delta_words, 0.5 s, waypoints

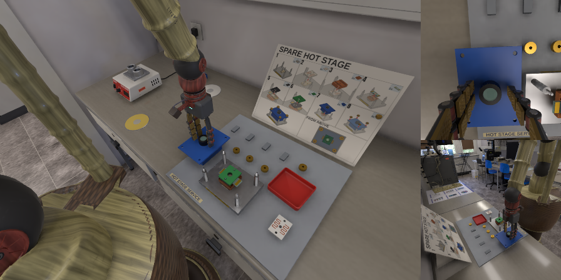R -80 522 502, 0 100 0, 71 0 -70, 58. Base. Camera 615, -8 73 68, 99 10 0

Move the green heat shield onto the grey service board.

R right 3 up 31 near 8 tipaway 0 close 1 B500500500
